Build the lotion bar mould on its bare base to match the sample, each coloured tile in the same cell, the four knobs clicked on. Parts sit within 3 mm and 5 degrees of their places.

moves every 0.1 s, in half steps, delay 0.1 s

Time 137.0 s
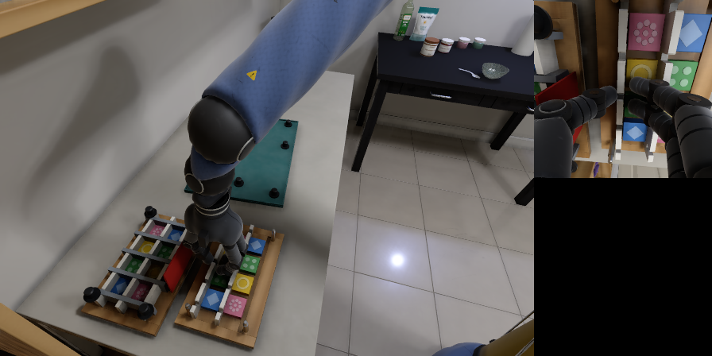C545 R476642332494600500596506471014t500481677i515518678m485517678e562490375

Ri500501500
Ri500499500
hold
hold
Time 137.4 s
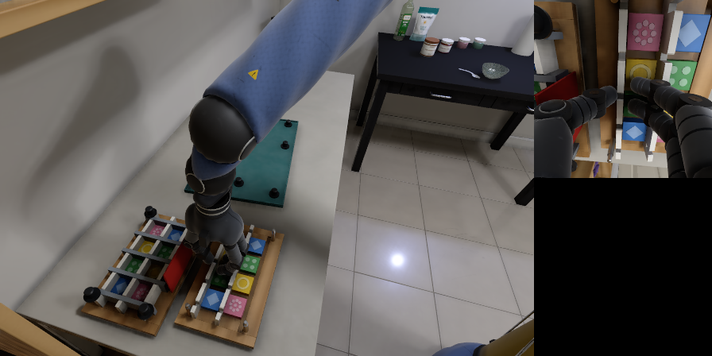C545 R477642332494600500596506471014t500481677i515518678m485517678e562490375

R503474501
R501450506
R498438523
R496444542499498498500t500499500i500501500m500501500
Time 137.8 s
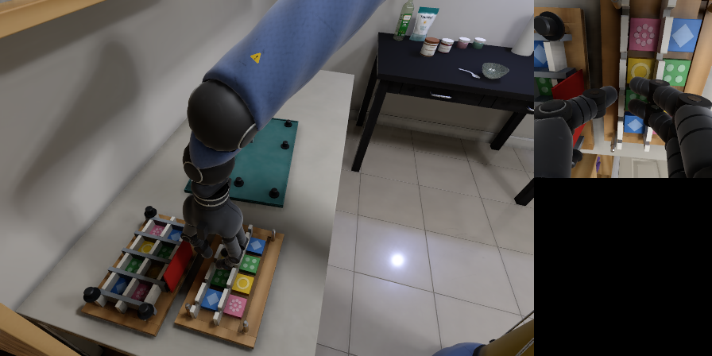C545 R476634334494600500596506471014t500481677i515517678m485517678e565485375

R489462565
R483482586499498498500
R481494595501496497500
R482498597
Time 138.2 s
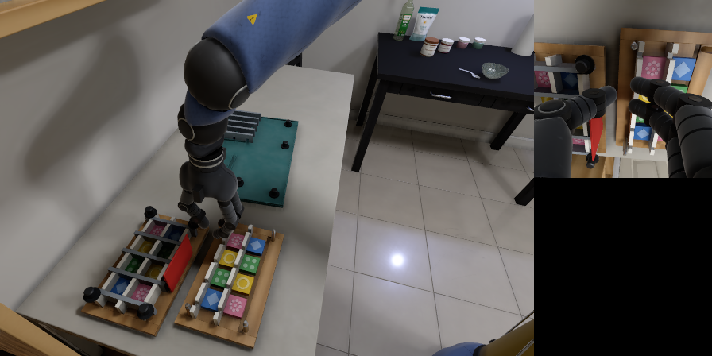C545 R472629351496600500596504473015t500481677i515518678m485518678e569482376

R482500597500496500500
R483500599500496500500
R482500597502498499500
R481500595502498499500
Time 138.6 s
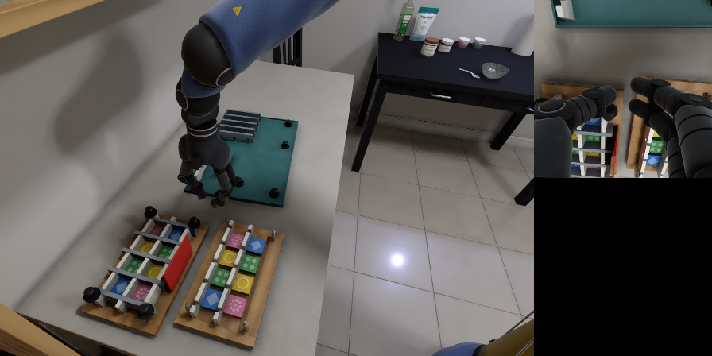C545 R469630371497600499597503476015t500481677i515518678m485518678e569482377

R482500597502496499500
R483500599
R483500599502498499500
R481500600502496499500
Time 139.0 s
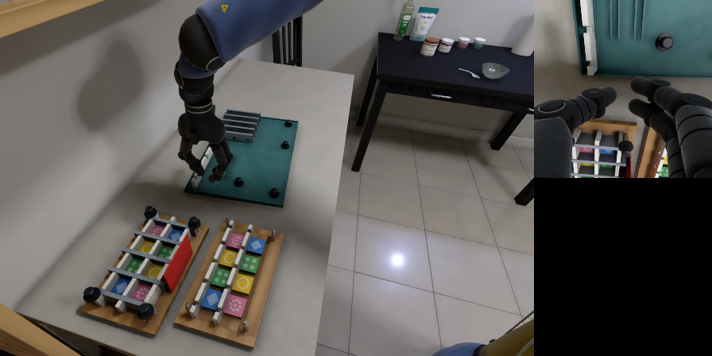C545 R464631395499600499597501478015t500480677i515518678m485518678e566488377

R481500595
R482500593500498500500
R485502585502498499500
R490502571502498499500
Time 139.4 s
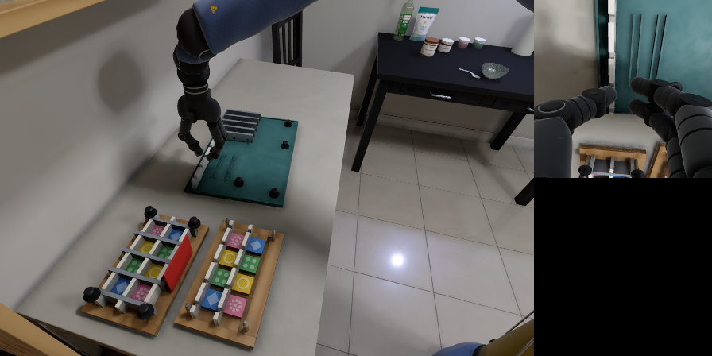C545 R459632416500600499598500480015t500480677i515518678m485518678e560496377

R493510546
R499516521
R503512505
hold
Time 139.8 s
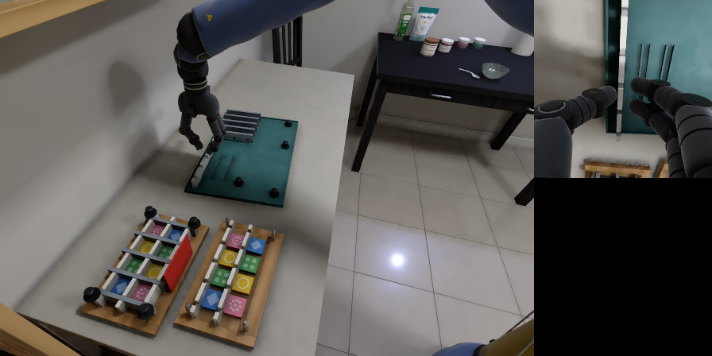C545 R458635423501600499598499480015t500480677i515518678m485518678e558501378

hold
hold
R502516499
R502534499501498502500
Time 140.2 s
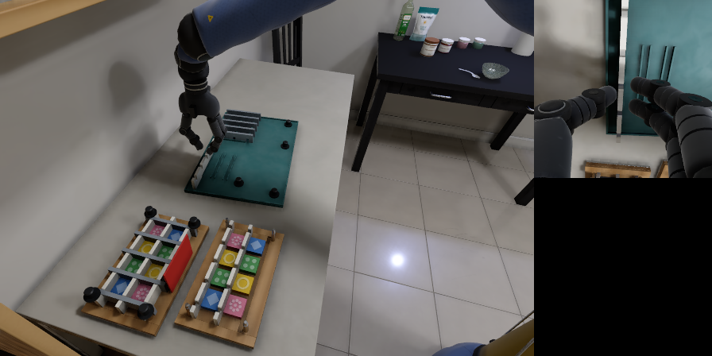C545 R458635423500600500598500480015t500480677i515518678m485518678e558501378

R502538499
R502528499t500504500i500496500m500495500
R500514500t500505500i500495500
R500502500t500505500i500495500m500494500
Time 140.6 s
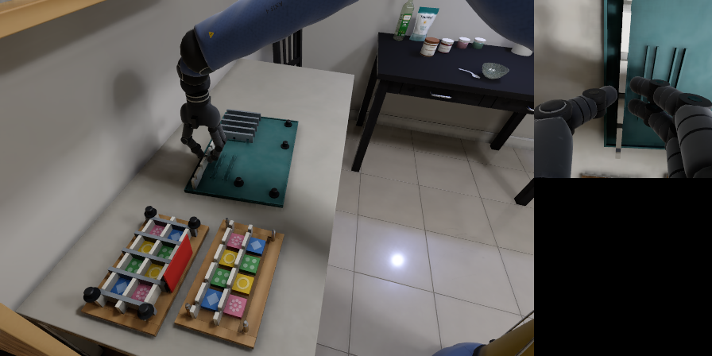C545 R458643423500600500598500481012t500482677i515517678m485516678e557506379

Rt500505500i500495500m500494500
Rt500505500i500495500m500494500
Rt500502499i500499499m500498499
Rt500505497i500497498m500496497
R502498499t500509495i500494497m500493496
